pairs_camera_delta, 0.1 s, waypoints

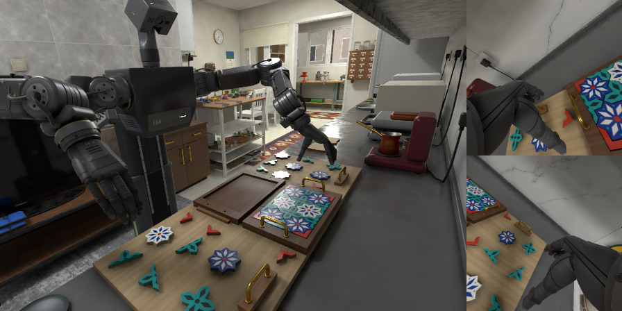R -197 83 414, 8 91 40, 78 19 -59, 81, tips 13 -10 103, 18 89 104, 3 90 105, -11 90 102, -24 88 86. L 261 15 746, 4 94 34, -92 -9 37, 81, tips 13 10 103, 18 -89 104, 3 -90 105, -11 -90 102, -24 -88 86. Base. Camera 1294, -5 -94 -34

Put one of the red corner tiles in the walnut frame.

R: position x=+73 y=+29 z=+85 rotation rx=+0.0 ry=-18.6 rz=-6.9 | L: position x=+0 y=-1 z=+1 | base forward=+0 left=+0 turn_left=+0.0
